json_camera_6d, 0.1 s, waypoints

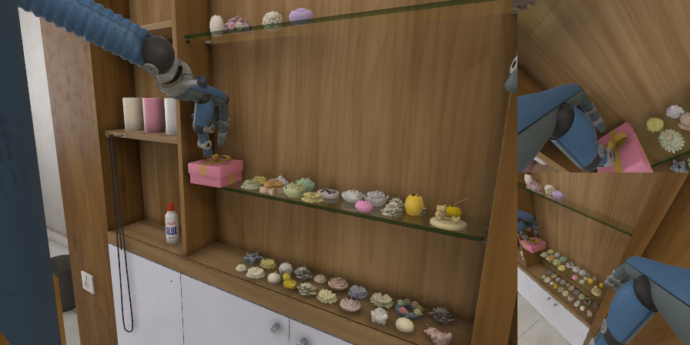R 341 -111 398, -25 92 30, 34 -21 92, 154, tips 26 -17 196, 37 167 198, 7 168 200, -22 168 194. L -129 -84 1019, 5 87 49, -44 46 -77, 24, tips 26 -39 199, 28 -107 200, 11 -70 119, -18 -65 106. Camera 509, 0 -98 -22
{"right": {"position": [0.341, -0.111, 0.398], "rotation": [-0.908, -0.327, 0.261, 0.338, -0.206, 0.918], "gripper": 0.154, "thumb": [0.026, -0.017, 0.196], "index": [0.037, 0.167, 0.198], "middle": [0.007, 0.168, 0.200], "ring": [-0.022, 0.168, 0.194]}, "left": {"position": [-0.129, -0.084, 1.019], "rotation": [0.897, 0.175, -0.406, -0.439, 0.463, -0.770], "gripper": 0.024, "thumb": [0.026, -0.039, 0.199], "index": [0.028, -0.107, 0.200], "middle": [0.011, -0.070, 0.119], "ring": [-0.018, -0.065, 0.106]}}

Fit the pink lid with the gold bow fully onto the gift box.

{"right": {"position": [0.341, -0.110, 0.396], "rotation": [-0.907, -0.326, 0.266, 0.342, -0.206, 0.917], "gripper": 0.154, "thumb": [0.026, -0.017, 0.196], "index": [0.037, 0.167, 0.199], "middle": [0.007, 0.168, 0.200], "ring": [-0.022, 0.168, 0.194]}, "left": {"position": [-0.167, -0.101, 0.957], "rotation": [0.897, 0.176, -0.406, -0.440, 0.460, -0.771], "gripper": 0.020, "thumb": [0.026, -0.042, 0.198], "index": [0.027, -0.107, 0.200], "middle": [0.011, -0.069, 0.119], "ring": [-0.018, -0.065, 0.106]}}
